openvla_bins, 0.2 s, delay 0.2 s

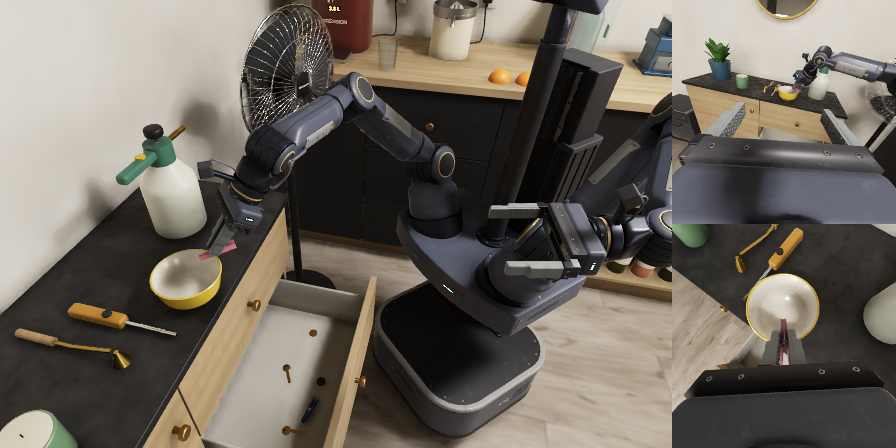R -234 42 819, -53 78 33, -44 -59 68, 11. L 257 22 644, -99 1 11, 7 -68 73, 110. Camera 1110, 0 -77 -64

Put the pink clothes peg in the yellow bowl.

121 131 126 128 127 126 0 128 128 128 128 128 128 255
